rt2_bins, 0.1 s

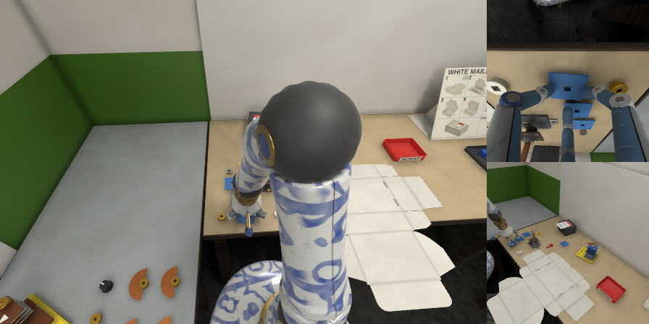R 403 22 24, 28 -6 -96, 63 76 14, 42, tips 0 -32 146, 25 19 146, -20 11 144. Base. Head -15 47. Camera 17 131 691, 66 -17 -73, -26 -97 0

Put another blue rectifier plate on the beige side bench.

0 128 128 128 128 128 128 155 128 124 129 133 131 129 124 131 129 128 128 128 128 128
